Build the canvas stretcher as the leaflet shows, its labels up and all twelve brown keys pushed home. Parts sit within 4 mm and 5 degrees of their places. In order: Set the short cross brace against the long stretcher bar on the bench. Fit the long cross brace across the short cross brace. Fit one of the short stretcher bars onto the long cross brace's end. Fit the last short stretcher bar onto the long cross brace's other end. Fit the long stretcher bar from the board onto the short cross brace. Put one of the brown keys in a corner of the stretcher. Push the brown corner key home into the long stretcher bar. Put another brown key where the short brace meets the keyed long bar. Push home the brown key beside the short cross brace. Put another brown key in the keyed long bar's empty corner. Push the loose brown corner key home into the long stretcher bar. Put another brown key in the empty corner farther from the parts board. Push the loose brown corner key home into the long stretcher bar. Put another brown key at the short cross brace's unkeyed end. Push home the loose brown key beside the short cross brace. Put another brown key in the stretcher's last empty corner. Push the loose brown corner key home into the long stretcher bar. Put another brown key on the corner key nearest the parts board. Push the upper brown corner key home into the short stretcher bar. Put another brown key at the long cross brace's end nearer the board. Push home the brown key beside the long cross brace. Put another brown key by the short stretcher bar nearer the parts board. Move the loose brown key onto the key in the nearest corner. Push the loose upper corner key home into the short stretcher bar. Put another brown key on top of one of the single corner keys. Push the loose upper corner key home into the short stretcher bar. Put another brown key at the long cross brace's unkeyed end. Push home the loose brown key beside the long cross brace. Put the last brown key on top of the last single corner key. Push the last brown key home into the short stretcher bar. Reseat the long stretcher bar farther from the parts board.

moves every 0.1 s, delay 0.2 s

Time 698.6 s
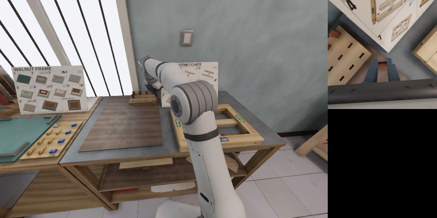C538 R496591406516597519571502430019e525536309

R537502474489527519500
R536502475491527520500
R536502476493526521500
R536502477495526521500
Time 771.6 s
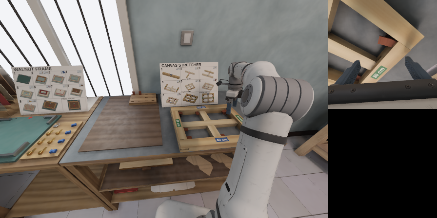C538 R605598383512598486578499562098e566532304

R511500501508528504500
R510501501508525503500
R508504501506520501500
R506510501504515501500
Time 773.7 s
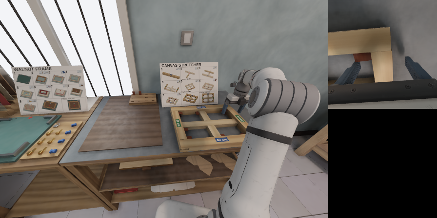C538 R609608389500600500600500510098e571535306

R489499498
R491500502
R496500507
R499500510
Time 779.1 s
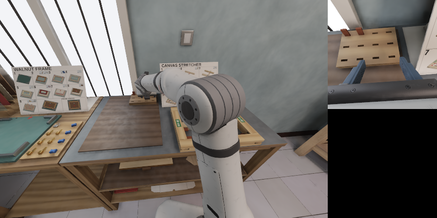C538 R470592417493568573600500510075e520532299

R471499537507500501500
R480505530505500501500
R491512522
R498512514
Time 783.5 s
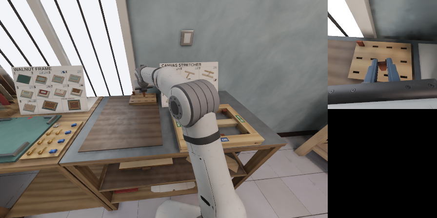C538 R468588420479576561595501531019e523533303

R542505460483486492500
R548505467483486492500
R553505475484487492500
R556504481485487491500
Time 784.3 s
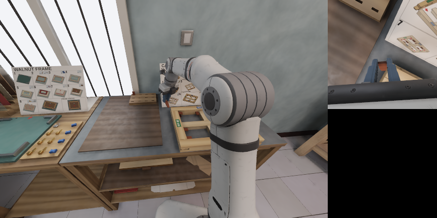C538 R514592395489599511574501567019e538527298

R560502488488487487500
R561502488488488486500
R561501488489488486500
R560502489490487486500
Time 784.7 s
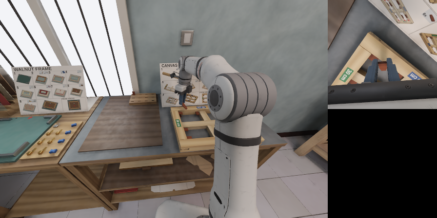C538 R536593391505600495562501579019e543529302

R561501489491487485500
R561501490492487484500
R561500490493487484500
R561500490493487484500
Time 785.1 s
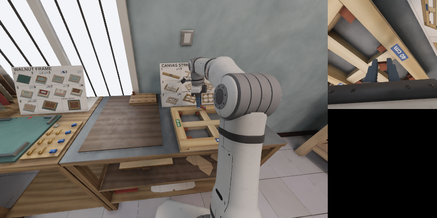C538 R562593386527595485546501589019e547529303

R557501491494488484500
R550504493496489486500
R537512495497492489500
R522524497498496493500
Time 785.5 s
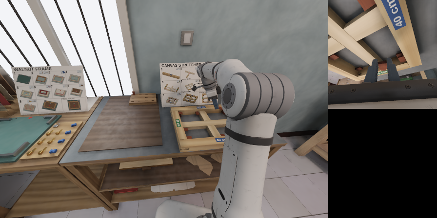C538 R586594383549586485529500596019e551528300

R509530500499498497500
R503528500
R501520500
hold
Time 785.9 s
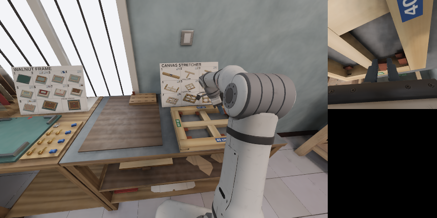C538 R592605382555582485525501597019e552530303

R500501500
hold
hold
R503501497501499499500
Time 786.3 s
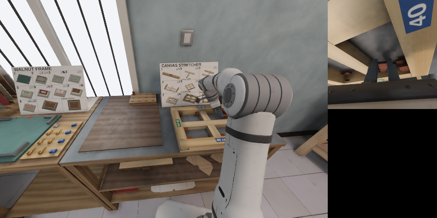C538 R592608382555582485525500597019e552530303

R505503495502499499500
R505502495
R504501498501500500500
R503500499
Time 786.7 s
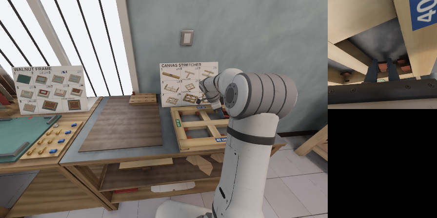C538 R593609381556582487524498597019e552529301

R503499499
R504499499
R506500499
R507500498
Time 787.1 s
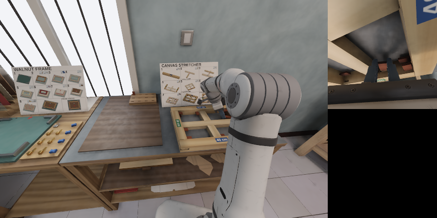C538 R595609380556582488524498597019e553529301

R506500498
R504499499
hold
hold
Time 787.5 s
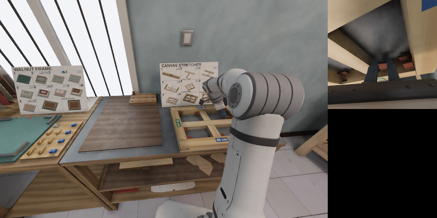C538 R598609380556582488524498597019e553529301

hold
R499500500500500500510
hold
hold
hold
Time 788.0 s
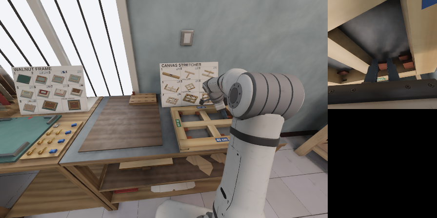C538 R597609380556582488524498597024e553529301

R498496500
R493489501500500500497
R490485502
R490485503
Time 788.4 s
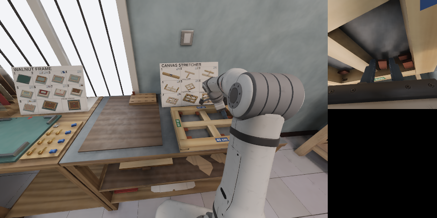C538 R596607380556582488524498597029e553528300

R493489502500500500497
hold
R500500500500500500497
R500501500
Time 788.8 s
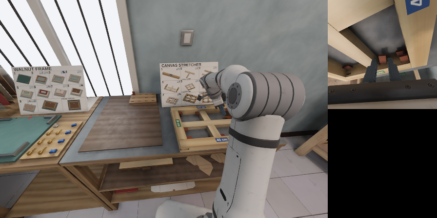C538 R593602381556582488524498597020e552528299

hold
hold
hold
R498489500500501501540
R497480501500504502540
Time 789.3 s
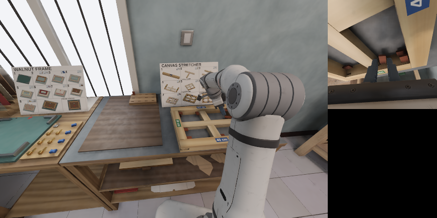C538 R593602381556582488524498597020e552528299

R501485502501509504540
R507496502502515507540
R511501502504520509540
R513501502506524510540
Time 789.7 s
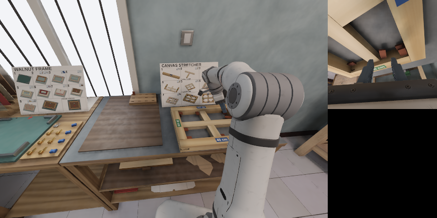C538 R593597381548586482537498593046e553529301

R514502504507527511540
R515502505509529511534
R516501506510530510500
R516500506511530510500
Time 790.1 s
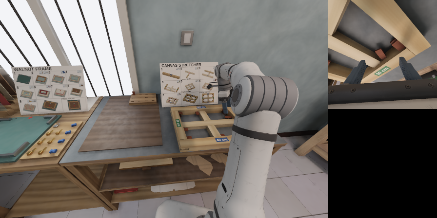C538 R600598383522595478574498567087e561533307

R516501507512529508500
R516500507513527506500
R515500506512524504500
R513502505510520503500
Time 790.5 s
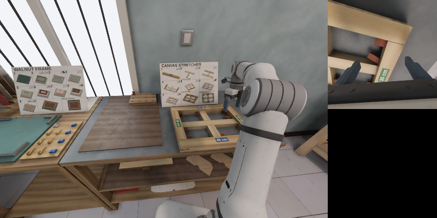C538 R606598386505599488594500534098e569535307

R509510504507515501500
R506518503505510500500
R503522501
R501521500501501500500
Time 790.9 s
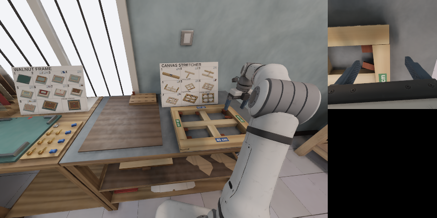C538 R611602388500600499599500511098e571534305

R499513500
hold
R500500500
R500500500
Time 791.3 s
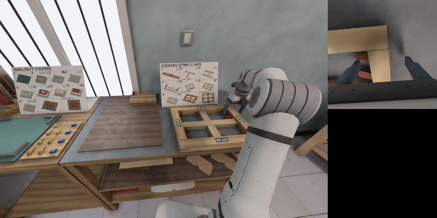C538 R611608388500600500600500510098e571535305

hold
R499503499
R499507497501500501500
R499506495
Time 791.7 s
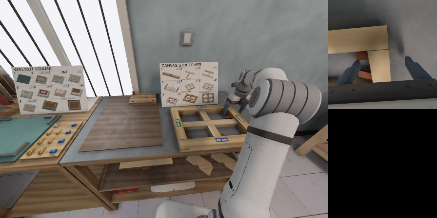C538 R611608388500600500600500510098e571534305

R500503493
R499501493
R499500493
R498499493
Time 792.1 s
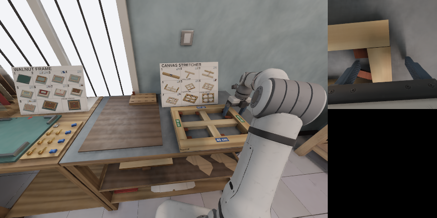C538 R610611385499600501600501510098e571533303

R499500493
R499500496
R497500498
R492500500
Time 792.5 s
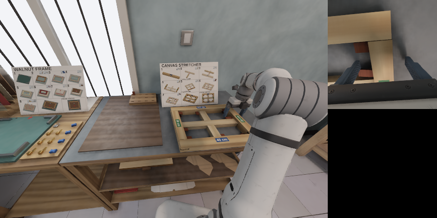C538 R610610383499600501600500510098e570532301

R489499499
R492499496
R497500492
R501500490
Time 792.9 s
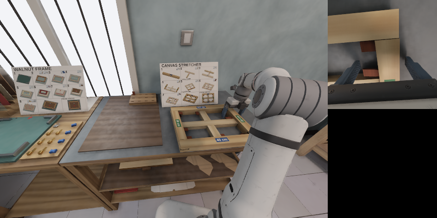C538 R606610382500600501600500510098e568531300

R502500491
R501500494
hold
hold
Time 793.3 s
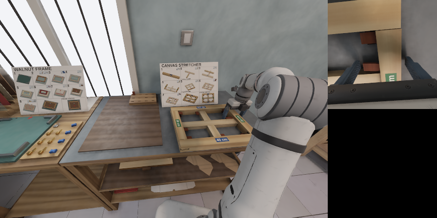C538 R607611379499600501600500510098e568529297

R500500500500500500466
hold
hold
hold
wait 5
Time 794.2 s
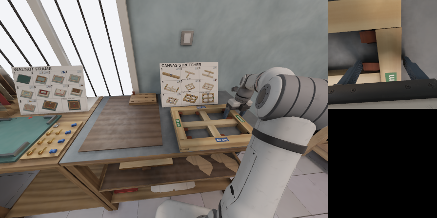C538 R607611379499600501600501510082e568529297

hold
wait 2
R500500500500500500508
hold
hold
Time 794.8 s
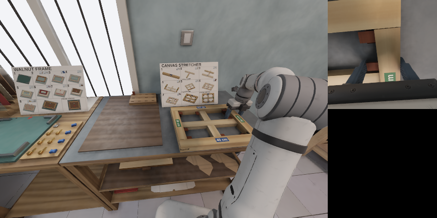C538 R607611379500600501600500510067e568529297

hold
R500492500
R500478500
R492470501501500500500
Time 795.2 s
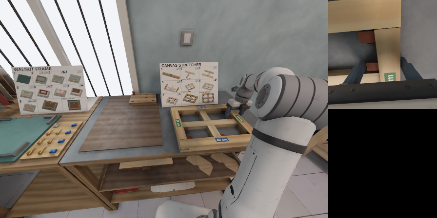C538 R607610379500600501600500510075e568529297

R479471503503500500500
R464479506505500501500
R453489508507500501500
R447496509509500501500
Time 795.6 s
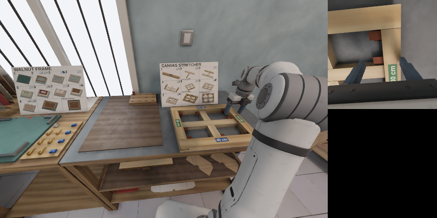C538 R601599379500600504600500510075e563526292

R445498509509500501500
R445498508509500501500
R445498509509500501500
R445497509509500501500
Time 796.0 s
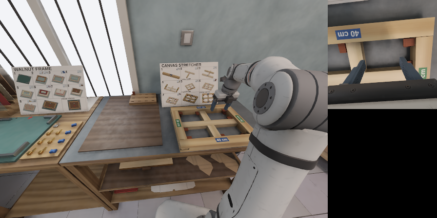C538 R578597383498599517600500510075e554522284

R445498509508500501500
R445498509508500501500
R446497509509500501500
R446497511509500501500
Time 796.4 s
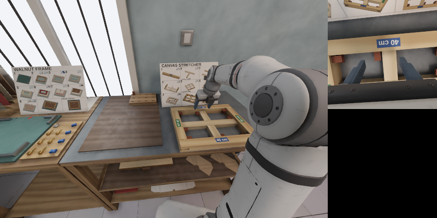C538 R553596387497596529600500510075e548520279

R446498513509499501500
R447498515509499501500
R448497517509500502500
R448497521509500502500
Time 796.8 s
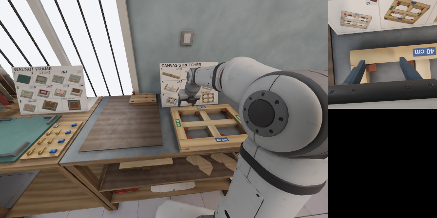C538 R530595391496591542599500510075e543520278

R449498523509500501500
R450498524509500501500
R450497525509500501500
R450497526509500501500
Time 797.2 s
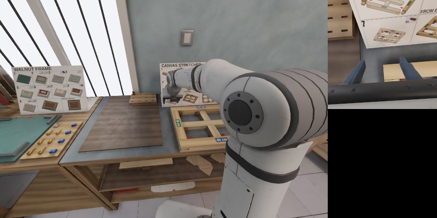C538 R504594401495584555600500510075e537522284

R450497526509499501500
R451497526509499501500
R451497526509500501500
R451497525509500501500
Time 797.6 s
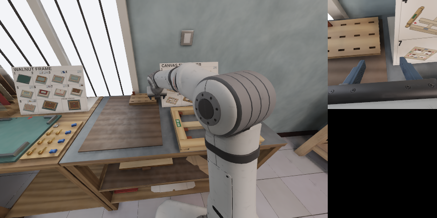C538 R485592411494577564599500510075e527527294

R451497525509500501500
R450497525509500501500
R450497526509499501500
R454498525509499501500
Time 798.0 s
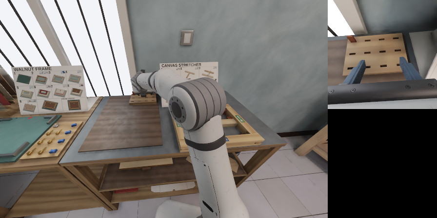C538 R463591422493568573600500510075e515536304

R460501523508500500500
R471506521506500500500
R486512519
R497512513
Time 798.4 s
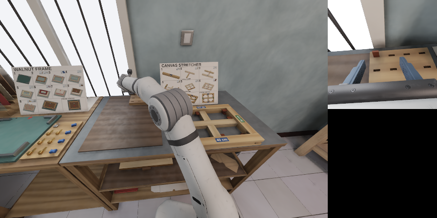C538 R444591432492559581600500510075e504548313

R500506506
hold
hold
hold
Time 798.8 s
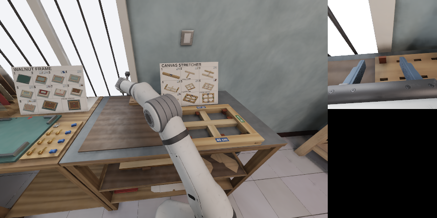C538 R442595437492558581599500510075e502551316

R500503505500500501460
R499507511500500501460
R499510513500500501460
R499508511501500501460
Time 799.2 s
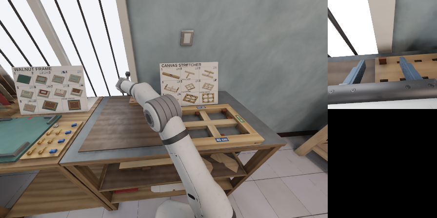C538 R441597439491557581599501510072e502553318

R500504507501500501465
hold
hold
hold
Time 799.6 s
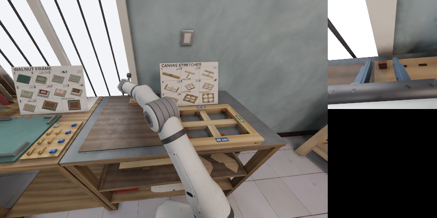C538 R441599442491557582599502510031e501556320

hold
hold
R500499500500500500497
hold
hold
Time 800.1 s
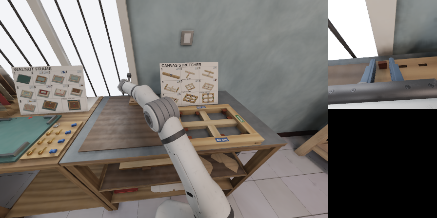C538 R441599442491557582599502510025e501556320

R500500500500500500497
hold
R500500500500500500497
hold
